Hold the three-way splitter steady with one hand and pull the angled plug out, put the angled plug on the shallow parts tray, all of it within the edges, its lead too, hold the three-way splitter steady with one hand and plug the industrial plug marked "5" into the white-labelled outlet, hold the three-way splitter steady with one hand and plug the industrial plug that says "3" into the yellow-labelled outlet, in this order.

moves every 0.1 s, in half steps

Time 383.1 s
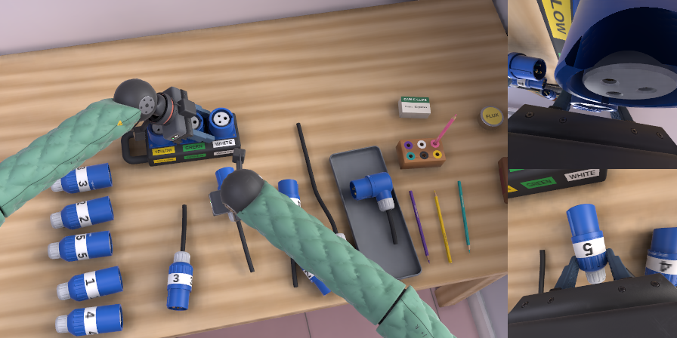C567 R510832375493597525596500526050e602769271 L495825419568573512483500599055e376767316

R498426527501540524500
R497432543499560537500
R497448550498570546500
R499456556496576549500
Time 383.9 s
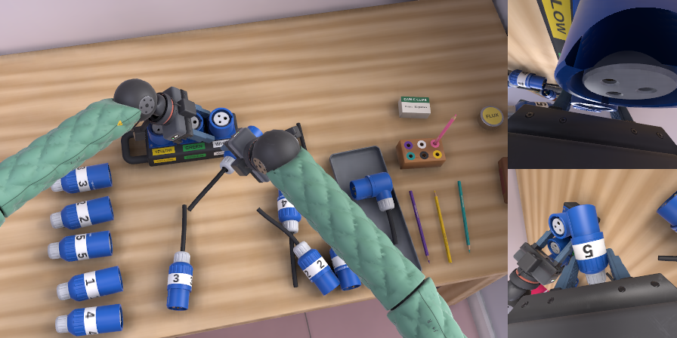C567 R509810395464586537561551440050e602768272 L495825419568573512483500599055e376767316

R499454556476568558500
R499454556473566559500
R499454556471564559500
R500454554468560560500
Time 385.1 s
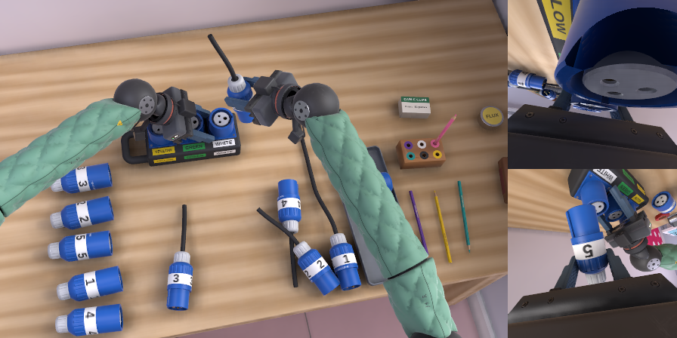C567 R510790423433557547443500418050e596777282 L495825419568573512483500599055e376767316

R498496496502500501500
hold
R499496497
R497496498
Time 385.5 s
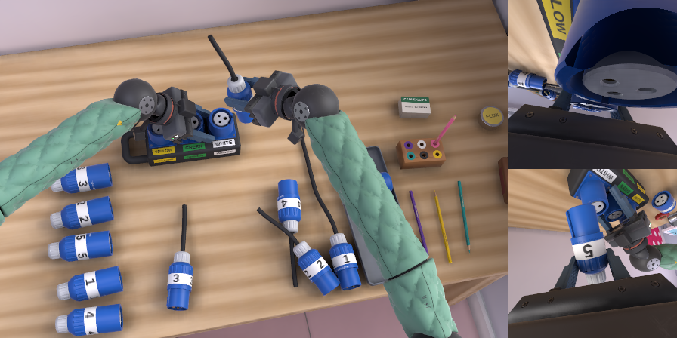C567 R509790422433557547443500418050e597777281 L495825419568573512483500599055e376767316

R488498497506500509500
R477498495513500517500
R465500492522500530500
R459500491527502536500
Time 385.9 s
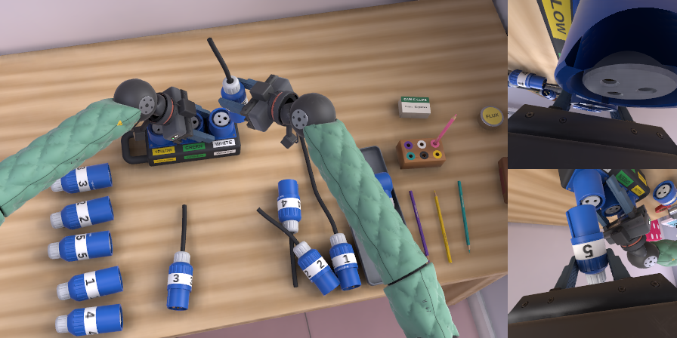C567 R506791422428548550443500418050e598778279 L495825419568573512483500599055e376767316

R466508493522502530500
R480510495514502520500
R489506495507500511500
R495500497
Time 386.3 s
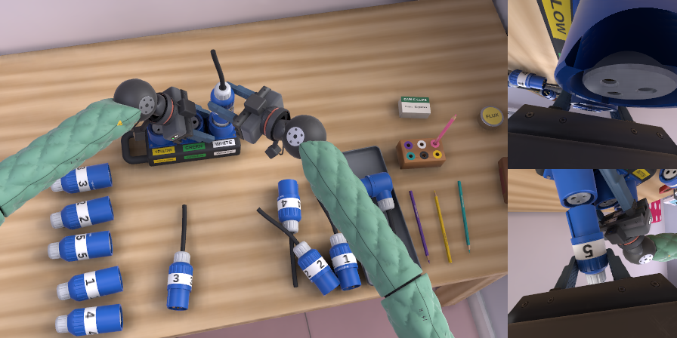C567 R500793421422527556442500419050e598782276 L495825419568573512483500599055e376767316

hold
R499496497
hold
R499500497
R498504499
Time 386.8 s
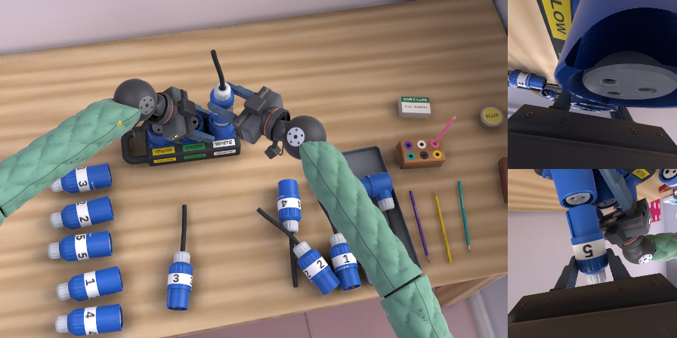C567 R500793421421526556442500419050e598783276 L495825419568573512483500599055e376767316

R498506499
R499506497
R500508496
R499508497
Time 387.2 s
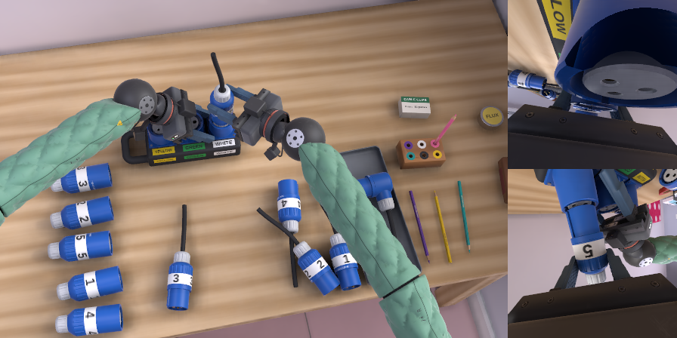C567 R500796421421526556442500419050e598784276 L495825419568573512483500599055e376767316

R499508497
R499506497
R499506497
R499504497
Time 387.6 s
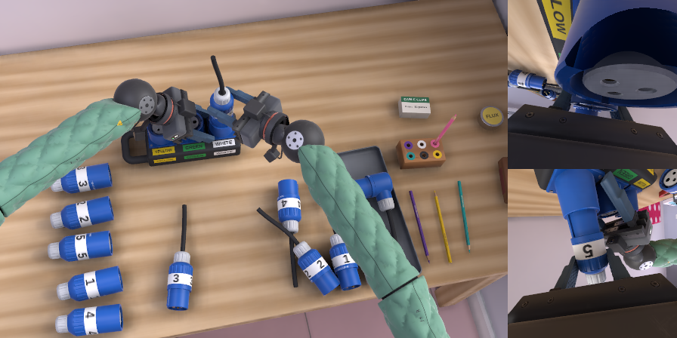C567 R500798421421526556442500419050e598785276 L495825419568573512483500599055e376767316

R499502497
hold
hold
hold
R499506497501502498500e493514507
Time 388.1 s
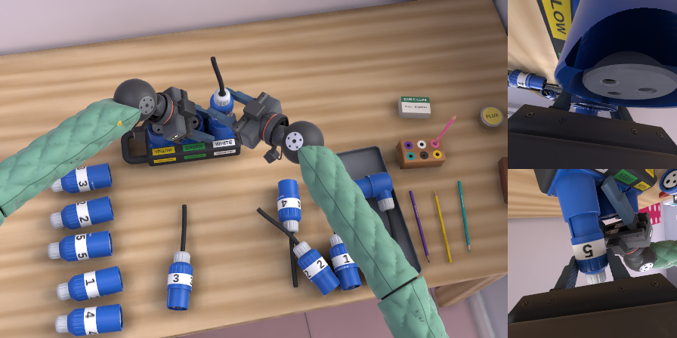C567 R500799421421526556442500419050e598785276 L495825419568573512483500599055e376767316

R499518497e492516509
R499524497499500497500
R498534499498500496500
R498540499496500495500
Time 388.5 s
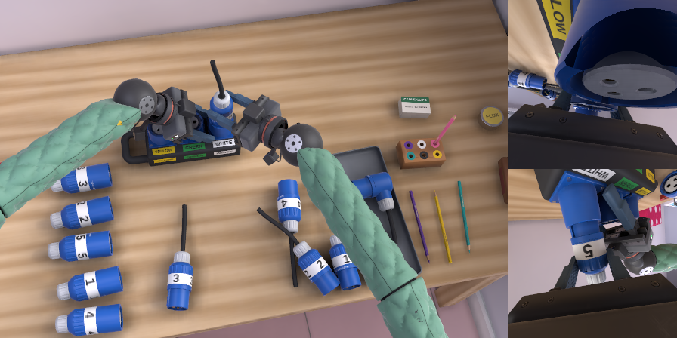C567 R500802421422526557442501419050e598786276 L495825419568573512483500599055e377767316

R499544497
R498550499
R498554499
R498550499
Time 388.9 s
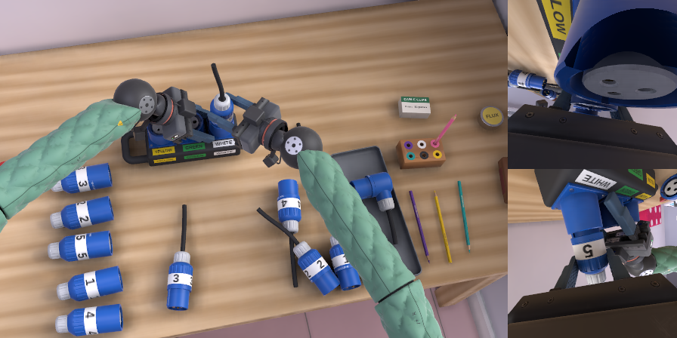C567 R500804421421525557442500419050e597788276 L495825419568573511483500599055e378768315

R498544499
R498538499
R498536499
R498524499498500496500
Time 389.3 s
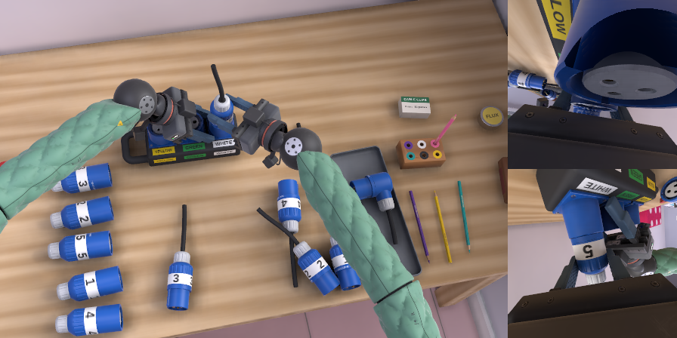C567 R500806421421525557442500419050e597789276 L495825419568573512483500599055e378768315

R498512499499500497500
R498500499
R499492497
R499490497
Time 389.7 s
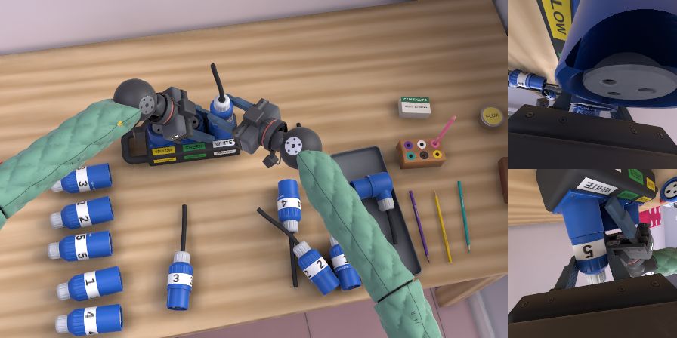C567 R500806421421525556442500419050e597789276 L495825419568573512483500599055e377768316

hold
hold
hold
R500490496501502498518 L500502496501500498522
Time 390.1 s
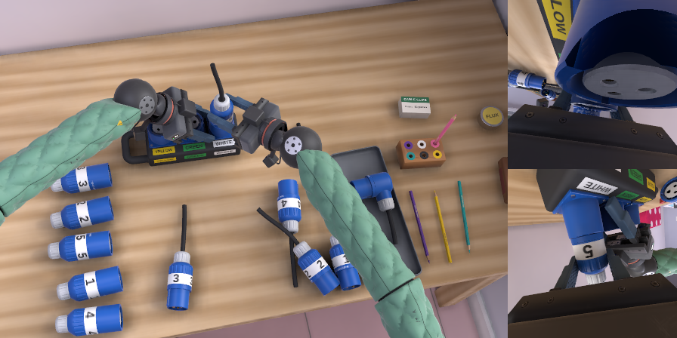C567 R500806422421526556442500419050e597788276 L496825419567573512483500599055e376767316

hold
R499492494
hold
hold
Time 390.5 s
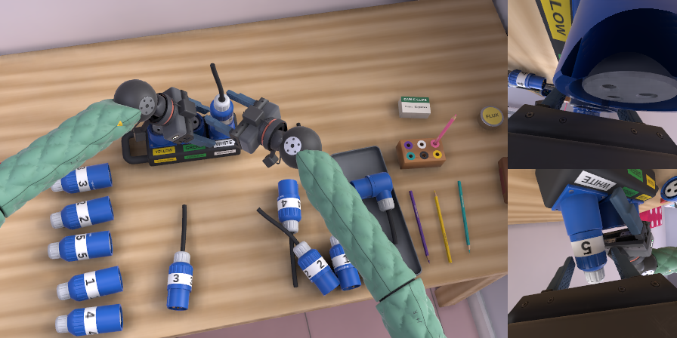C567 R500805421422526557441501419068e598787276 L496825419568572512483500599077e376767316

hold
R508494491 L498486496502500501500
R524490480e507492488 L498462496
R535486458494500499500e520456475 L485434493508506502500
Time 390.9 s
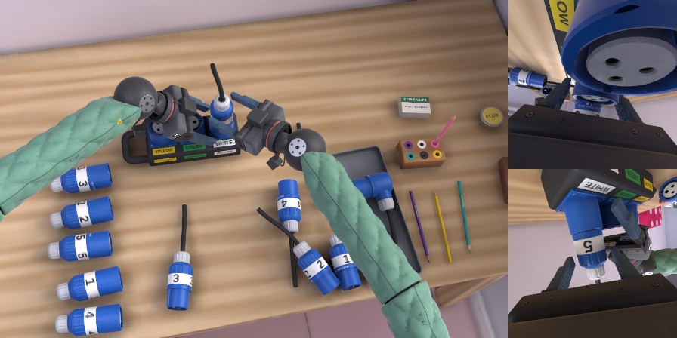C567 R503804419422527557441500419068e599784274 L496821419568573512484499599077e376765316

R535488432481502493500 L464414490518520504500
R515494422470504488500 L441418485530534509500
R492504422459506482500 L423434483538544511500
R473516429455508482500 L417454482539548512500
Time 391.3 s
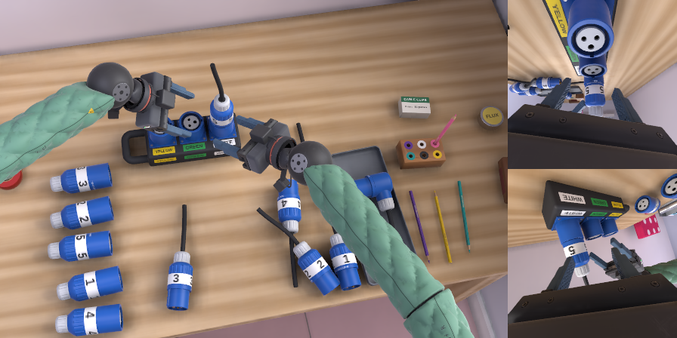C567 R504804404427546551438487423068e605763266 L482806416565575512509476597077e362756316

R469520429452512480500 L412474483543554515500
R467520424449514476500 L405486479549560516500
R465520413445518471500 L393504476553566516500
R460518408444524468500 L385524474555570517500
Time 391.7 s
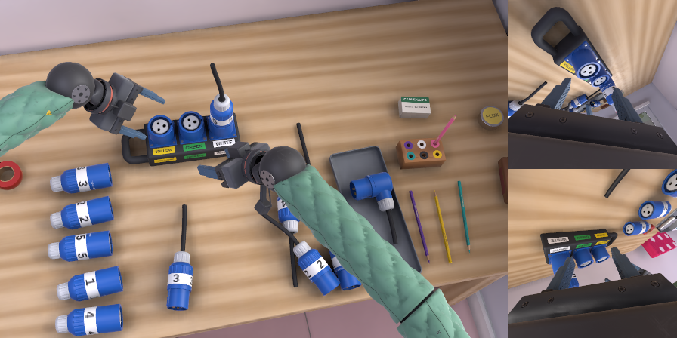C567 R498809388443574536426473439068e605762266 L462805412561578511552449569077e342754315

R461518403444528465500 L388548476552570518500
R460518400445530464500 L397566477546566517500
R460518400447530460500 L418570480537556513500
R461518399451532458500 L441554485527540510500
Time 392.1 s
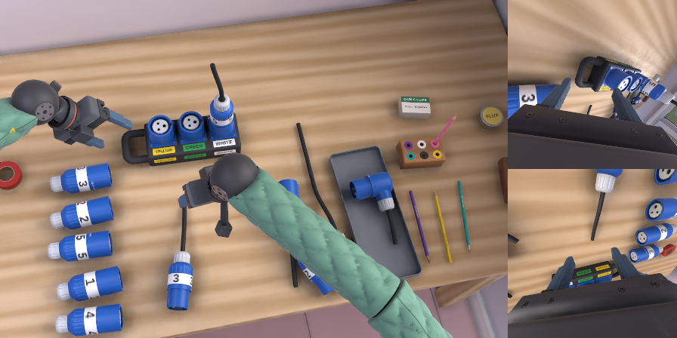C567 R491813370468593516410475464068e600775275 L444817408558581510577442527077e325762311

R461514399453534455500 L464534490517524506500
R462512397457534452500
R464508410463528456500 L495500497502504501500
R474504432474520465500 L499496497
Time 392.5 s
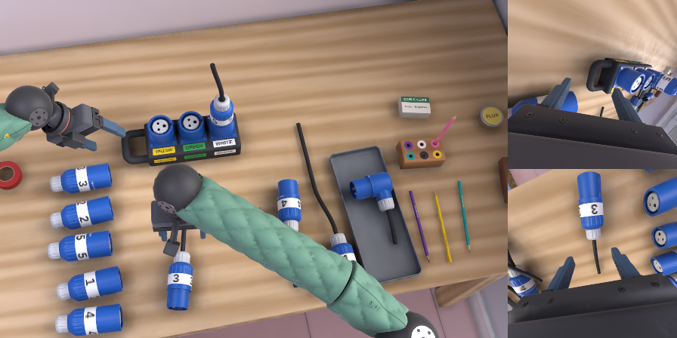C567 R484816351500600492400499491068e588790291 L440821407557582510581442513077e321765310

R482500453482514475500
R483500459486512480500e473502537
R482500461485512482500e480470537
R484500462488512481500e485450536 L498496496
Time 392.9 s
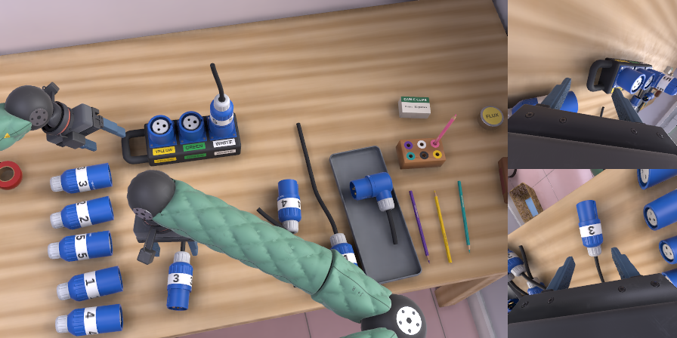C567 R480817341516596479401517501068e583790298 L440821407557582510581443513077e321765310

R485500463488512481500e486446534
R489500468491510485500e489456526
R494498480494506491500e490478517
Re492494509
